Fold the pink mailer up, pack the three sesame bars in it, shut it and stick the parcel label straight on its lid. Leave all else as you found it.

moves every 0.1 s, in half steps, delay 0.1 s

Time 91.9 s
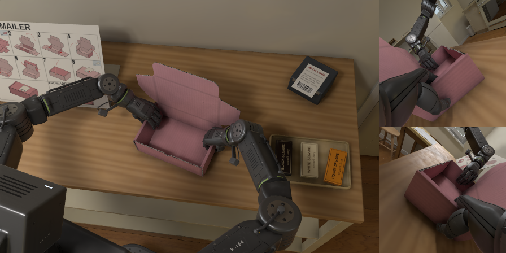C563 R503786371500600500409500541004t511532603i517549604m504549604r490549601l477549592e535717295 L450781393519598491412521542014t513472602i518446605m504445604r490445602l477446592e364725368

L500500500508500517500t503477490i499516494m500508497r500504499l501503500
Lt503476489i500517494m500508497
Rt499517493i500491497m500497499 Lt503475489m500509497r500504499l501503500
Lt504474487i500518493m500509497l500503499
L498502499t504473486i499518493m500509497r500504499l500503499
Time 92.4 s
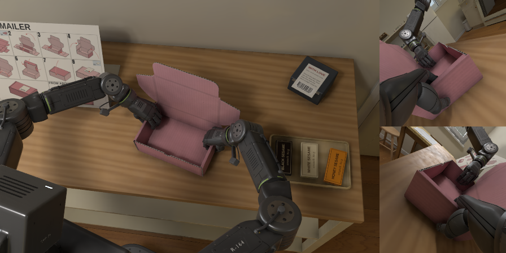C563 R503786371500600500409500541004t511532603i517549604m504549604r490549601l477549592e535717295 L450781393511599495410512543009t513470603i518448604m503448604r490447601l477448592e365722369

Rt499516493 Lt504472485i498517493m500508497l500502500
Ri500492497l500499500 Lt503473486i498516494m501508498
Lt504472485i498517493m501508497r500502500
L503500499502500501500t504470484i498518492m501509497l500502499
Rt499518493l500498499 L501508498509500504500t504469482i495518491m500510496l500502499
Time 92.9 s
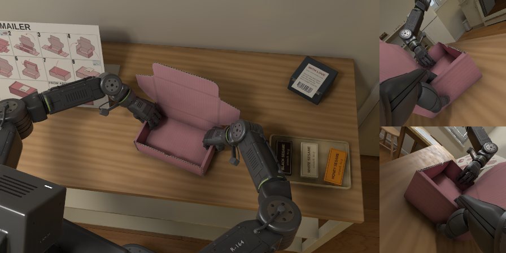C563 R503786371500600500409500541004t511532603i517548604m504549604r490549601l477549592e535717295 L449781393511599495410512542004t514468602i523452604m504451604r490450601l477449592e365722369

L501514498521500507500t502473486i494513494m500508496r500502500
Rt500519492i500491497 L500520500534498506500t501479490i496511495m500506497l501500500
L503526503543496501500t501483493i499509497
Rt500517493i501492497 L503528503546496494500t501485494i498510496m500506498
L502530505548498490500t501483493i498509497m499504499l499500500
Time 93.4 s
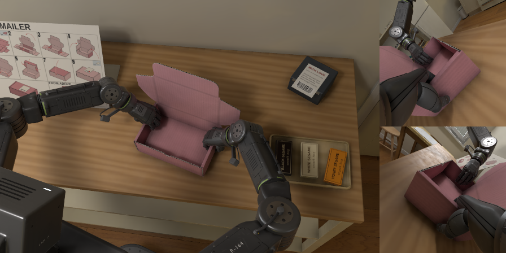C563 R503786370500600501409500541004t511532603i516549604m504549605r490550601l476549591e535717295 L450782394508599515409501542004t514467603i518451604m504451604r489450602l478450591e363720370

Rt500515494i500493497r500498500l502498500 L500528504547498488500t501481492i499510497
Rt500514494m500498499 L499524502547498488500t502478490i500511496m500505498
L499522497547498488500t503476489i500513495m501506498r501503499
Rt500516494i500492498m500497499r500497499 L499520497545496487500t503477489
Rt501520491i500489496m500495498 L499520497542496488500m500506498
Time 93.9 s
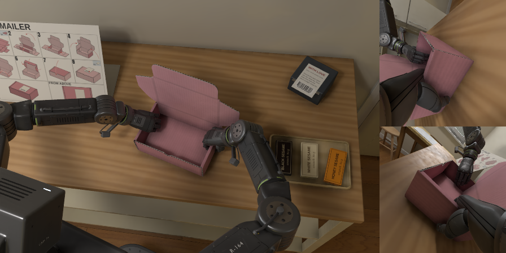C563 R503786370500600501409500541004t511532603i517549604m504550604r490550602l477549592e535717295 L450784394516585550408494539004t514468603i517452604m504451604r490450602l477450591e355721367

Rt502523489i500488495r500496498 L498520499539498486500t502478490i499511496
Rt501521490i500488495 L497522501529500489500t501479491i499509496m500504498r500501500
Rt501520491i500489496 L497522503t500482492i500507497
Rt501519491i500490496r501497499 L497522503514502493500t499485494i500505498m500502499
Rt501518492m500496498l500498499 Lt499487495i500504498
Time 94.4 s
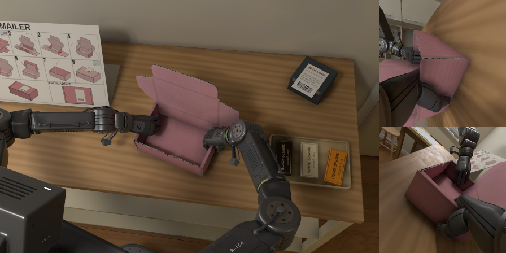C563 R503786370500600500409500541004t511532603i517549604m504549604r489549601l477549592e535717295 L450783394517578560407492536005t515470604i517452604m504452604r490451602l477450591e353725365

Rt500517493i500491497m500496499r501498499 Lt499488496i500504499m500501500
hold
Rt503527485i499485493m500493497r500496499l501498499 L497518503506504492500t500494498i500502499
Rt505535478i499481491m500491496r500495498l501497499 L496510505493508495500t500499500i499500500m500500499
Rt505535477i500480490 L495506507489508495500t500501500i500499500m500499500r500499500l500499500
Rt505536477m500490495l501498499 L494504508493506495500i500498500m500498500r500497500l500498500
Ri500479490 L493490506488504497500t501501499i500497500m500497500r500496500l500497500
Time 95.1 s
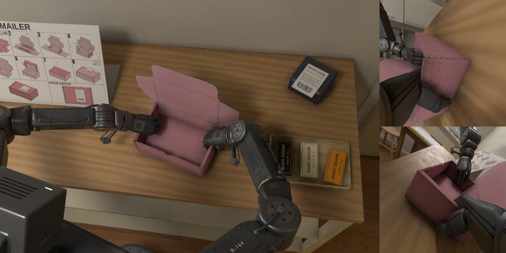C563 R503786370500600500409500541003t511533603i517549604m504549604r490549601l477549591e535717295 L451784394518582555408494539008t514472604i517452604m504451604r490452601l477449591e353722366

L492466499472504505500t501501499i500497500m500496500r500496500l500496500
L491440496452504510500t500509500i500490501m500491501r500491500l500491500
L493422495441504509500t499509501i500490501m500492501r500491501l500491500
L497416497435504504500t498507501i500491501m500494501
L497414501433502499500i500497500e519480511
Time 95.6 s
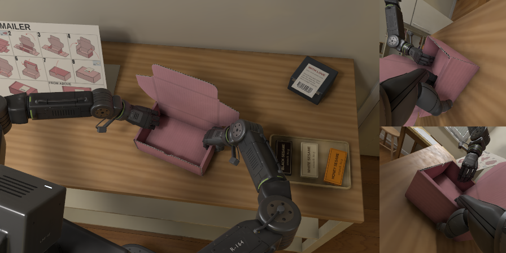C563 R503786371500600500409500541003t511533603i517549604m504549604r490549601l477549591e535717295 L449775393514594531409500541026t514480604i517441605m504442605r490441602l477439591e355712370

L474420515440488487500t499504500i500497500m500496500r499496500l500496500e486488498
L429434537455462469500t499508500i500494500m500492500r499493500l500493500e425496472
L397450555466438459500l500493500e382504446
L388464560468424458500l500496500e379506436
L412470562456422466500l500498500e415502450
